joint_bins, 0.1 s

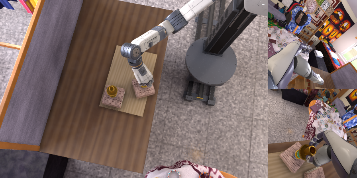R joints 40 39 19 58 52 -103 -76, 553 -544 192, 0 -2 -100, 63 77 -1, 33, tips 15 23 124, 24 71 125, 6 71 125, -10 40 66, -22 39 59. L joints 51 13 -18 117 38 -74 92, 586 18 552, 25 -95 -20, -97 -26 -2, 96, tips 15 12 123, 21 -106 124, 4 -106 125, -13 -107 122, -28 -104 102. Torso joints 844. Camera 947 -542 1409, -26 -4 -96, -20 98 2

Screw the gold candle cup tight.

141 130 117 109 128 122 103 87 128 128 128 128 128 128 128 128 128 128 128 128 128 128 128 128 128 128 128 128 128 128 255 128 128 128 128 128 128 128 128 128 128 128 128 128 128 128 128
